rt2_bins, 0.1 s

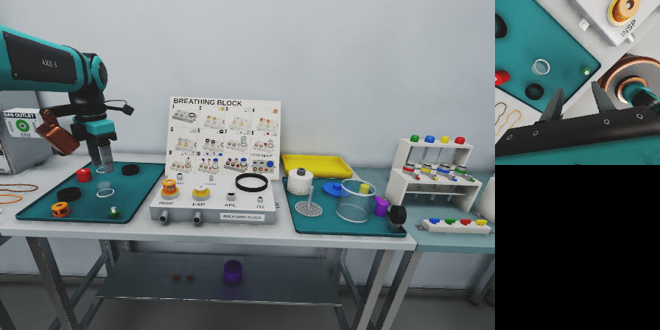R 600 -71 151, 0 -1 -100, -80 -60 1, 51. Camera -76 -241 436, 86 -29 -41, -30 -95 4

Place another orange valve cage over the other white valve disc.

0 131 147 125 127 128 139 136
